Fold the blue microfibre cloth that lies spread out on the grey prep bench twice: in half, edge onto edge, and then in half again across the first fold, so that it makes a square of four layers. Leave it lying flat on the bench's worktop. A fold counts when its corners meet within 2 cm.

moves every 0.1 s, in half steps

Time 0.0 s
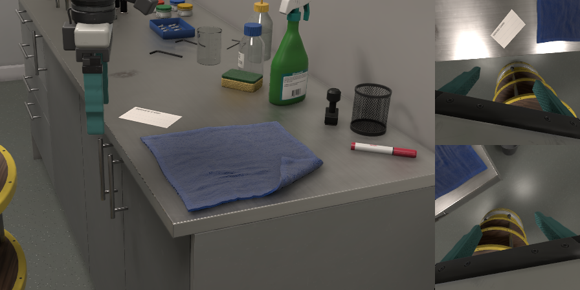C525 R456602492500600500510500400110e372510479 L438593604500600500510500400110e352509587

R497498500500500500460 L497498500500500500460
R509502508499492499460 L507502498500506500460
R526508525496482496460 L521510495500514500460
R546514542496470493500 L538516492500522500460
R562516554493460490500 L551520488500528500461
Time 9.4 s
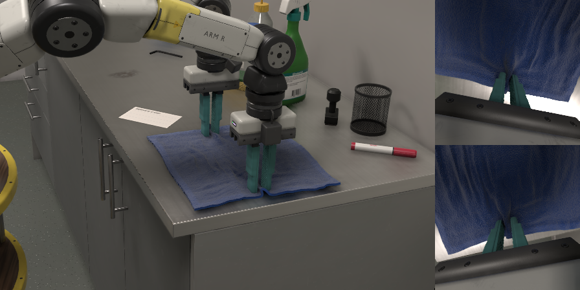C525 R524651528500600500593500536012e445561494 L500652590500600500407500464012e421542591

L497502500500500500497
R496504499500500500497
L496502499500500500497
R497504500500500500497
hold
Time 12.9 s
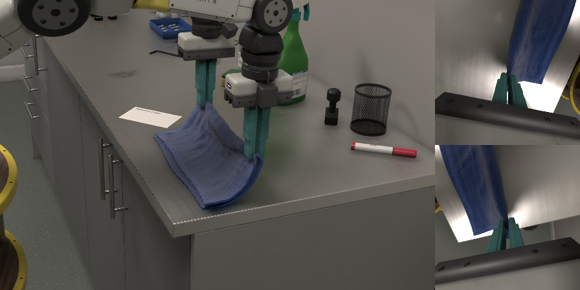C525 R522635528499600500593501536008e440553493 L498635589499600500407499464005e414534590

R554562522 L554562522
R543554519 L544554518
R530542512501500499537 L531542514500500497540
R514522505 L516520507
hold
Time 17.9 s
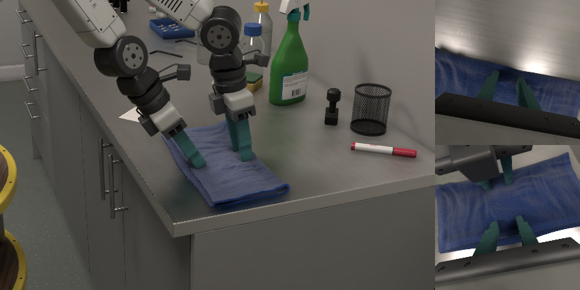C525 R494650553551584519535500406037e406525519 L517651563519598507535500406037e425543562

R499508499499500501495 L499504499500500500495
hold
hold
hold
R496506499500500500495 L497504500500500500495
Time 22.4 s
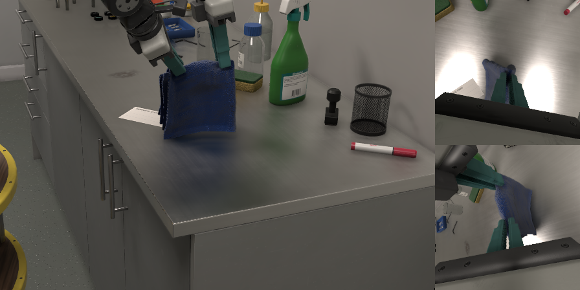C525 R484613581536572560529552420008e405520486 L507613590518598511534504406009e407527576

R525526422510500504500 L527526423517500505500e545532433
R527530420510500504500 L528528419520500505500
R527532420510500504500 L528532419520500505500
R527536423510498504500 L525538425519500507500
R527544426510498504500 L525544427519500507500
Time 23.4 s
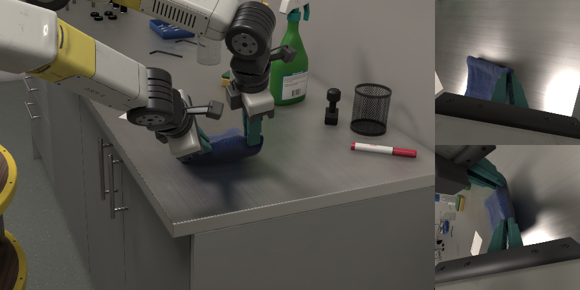C525 R498638542532563571526567430007e420550442 L521639551507591540532536413008e430557542

R508544469 L511544469
R502524483 L504522484
L500506497
hold
hold
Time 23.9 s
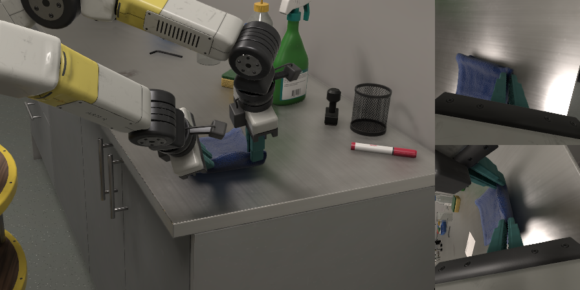C525 R499643538532562572526567430007e422556437 L522644548507591541532537413008e433563539

hold
hold
R496474510491500497500 L495472511499500499500
R491446521481500493500 L491446521494500497500
R482428536474500492500 L482428536490500496500
R480422544470500491500 L480422544487500496500
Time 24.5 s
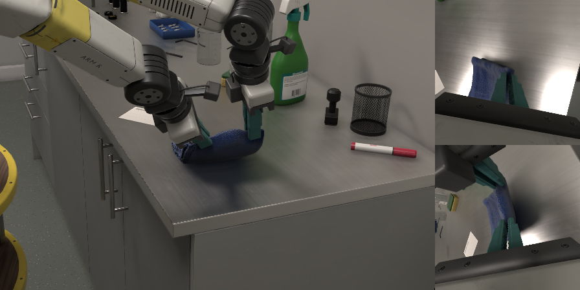C525 R497631544535570562529555421006e417540450 L520632553509593536533532411008e429554543

R477422556470500488500e446398626 L477422556486500495500
R474428561470500488500e443418623 L476428563489500495500
R472436567473500491500e450440610 L473436568490500496500
R470444571476500491500e459458597 L472446573490500496500
R469458578477500492500e468472591 L468458580490500496500
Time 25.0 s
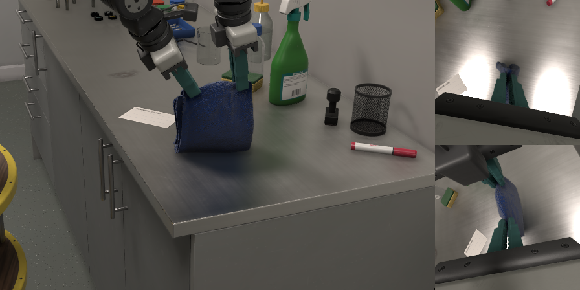C525 R491614562542580543533530411006e402519481 L514614571513596526534520408008e418537557

R465468586480500492500e478484587 L465470586491500497500
R464480590481500493505e489492581 L465482588494500497500
R464488590484500493500e496500576 L465490586494500497500
R468494577489500495500e501504562 L469492573496500499500
R474496559493500496500 L477494556
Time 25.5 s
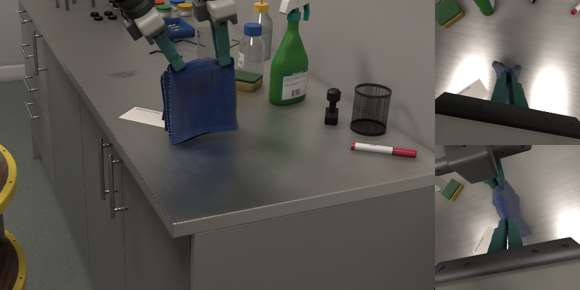C525 R482610584547583531534515407006e398517501 L505611594515597520534514407008e409528571

R485496530 L486496529499500499500
hold
R496498499500500500500
hold
R497500500
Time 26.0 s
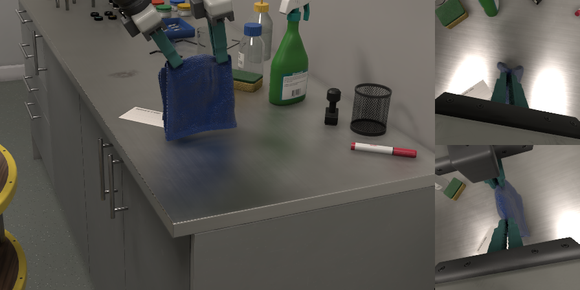C525 R482610587547583530534514407006e398517504 L504611596515597520534514407008e408527573

hold
L497498500
hold
hold
hold
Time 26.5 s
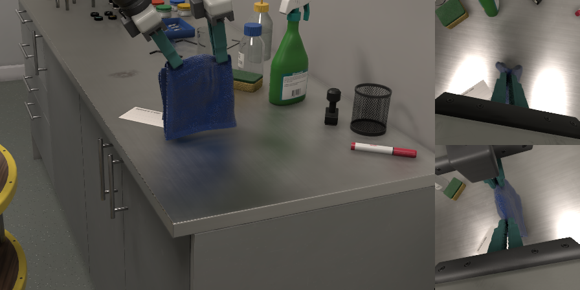C525 R482610587547583530534514407006e398517505 L504611596515597520534514407008e408527573

R507508476 L507510476501500501500
R516518452 L517520450506500503500
R524524432503500503500 L524524432510500504500
R524526423506500503500 L527526423513500504500
R527528420509500503500 L528528419513500504500
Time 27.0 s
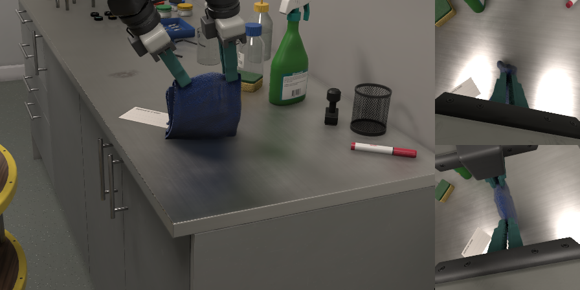C525 R487616572546583532534517408006e399517498 L510617581512595527533522408008e414532564

R527532423513500504500 L525530422513500504500
R525538427517500508500 L525536427513500504500
R523542430521500509500 L524542432511500503500
R521546435527500509500e555546400 L524548434510500504500
R520552436531500511500e560564383 L521550437509500503500
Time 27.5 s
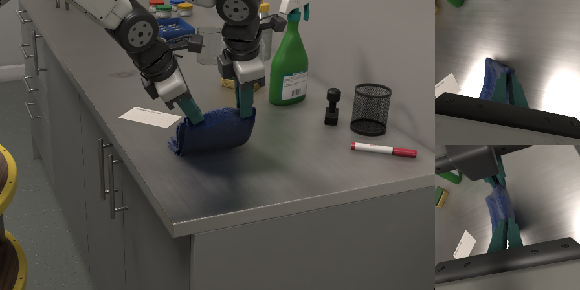C525 R494628552540578548532538413006e408524477 L517629561508592538533533412008e425546549

R521558437534500513500e567592361 L520556442507500501500
R520560442538500515500e565624343 L519560443506502500500
R516554452537500513500e549632356 L517556453504500501500
R512542462531500511500e533622388 L511544466
R505526480520500505500e518580435 L505526483
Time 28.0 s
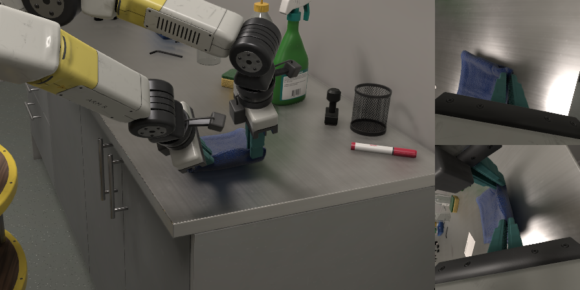C525 R499642539532563571525566429006e421552441 L522643548506591542532538413008e432562539

Re508534477 L499508496
L497500503
hold
R499500499 L499498501
hold
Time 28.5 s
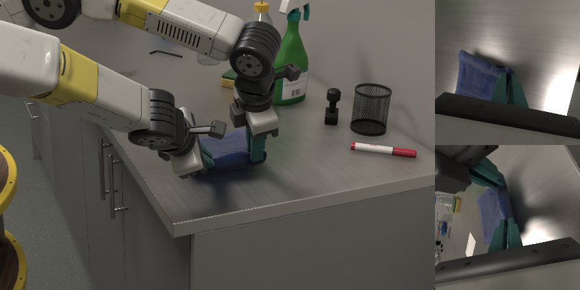C525 R499643538532562571525567430006e421556437 L522644548507591541532537413008e433564539

hold
R497500503 L497496506
hold
R497500503 L497498506
hold
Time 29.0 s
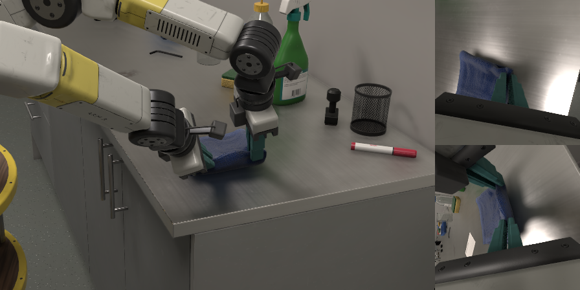C525 R499643539532562571525567430006e422556437 L522643548507591541532537413008e433563539

hold
R497498503500500500533 L499498501500502500530
hold
hold
hold
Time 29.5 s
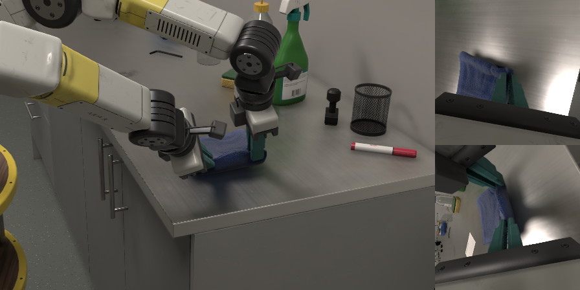C525 R499643539532562571525567430015e422556438 L522643548507591541532537413012e433563539

hold
hold
hold
hold
R496494499500500500512 L494494500500500500512
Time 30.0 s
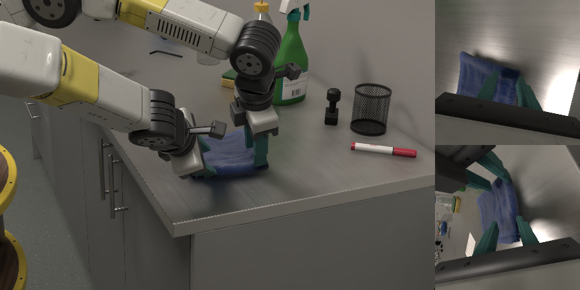C525 R499643539532562572525567430048e422556438 L522643548507591541531537413048e433563539

R491480489 L494474494
R487462476500500500509 L491452492499500499509
R481446471 L482432505493500496500
R478440471500498500514 L469424526487498496515
R480444481 L459428549481498493500
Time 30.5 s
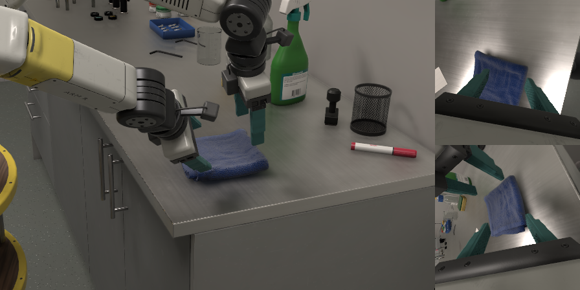C525 R495631532532562572526567430074e413550434 L518628551509593535533531411074e427552543

R483452486500500500515 L455440565479500491515
R484456490 L452444570477500492500
R484458490500500500514 L452446567477500492514
R484458490 L453448566477500492500
R484460490500500500507 L455450565479500493507
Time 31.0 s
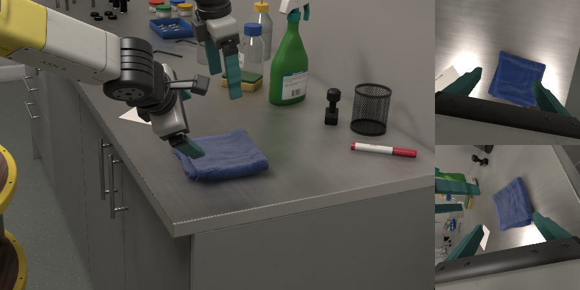C525 R491619528532562571525567430110e403542434 L506613569517597515534508406110e409528562

R487470493 L463460553483500495500
R493480496 L475474534487500496500
R496488499 L489486517
L496494507
hold
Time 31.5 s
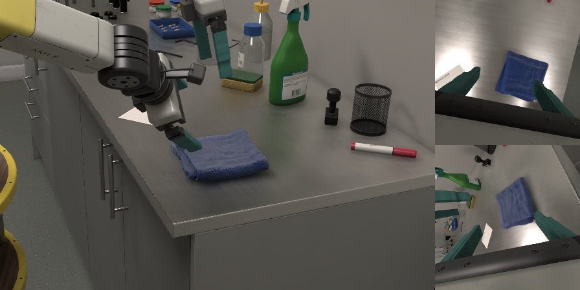C525 R490615528532562571525567430110e400540434 L502608575519598507534500406110e402523571

hold
hold
hold
R497498500 L497500500
hold
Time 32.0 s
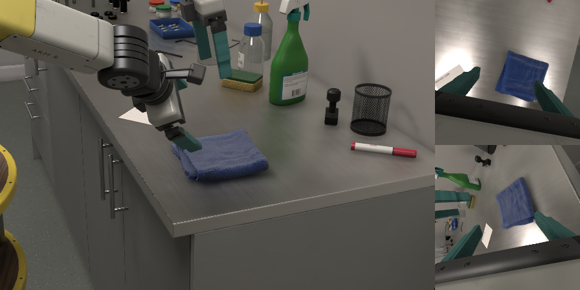C525 R490615527532562571525567430110e400540434 L502608575519598507534500406110e402523571

L497500500
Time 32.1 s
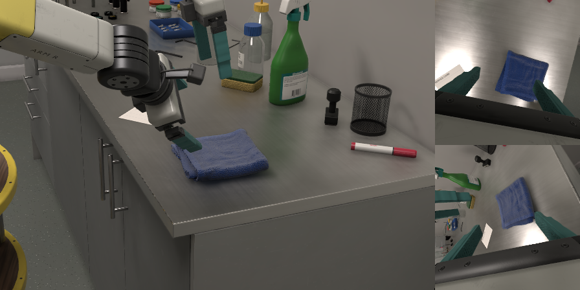C525 R490615527532562571525567430110e400540434 L502608575519598507534500406110e402523571

hold
hold
hold
hold
hold
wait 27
done
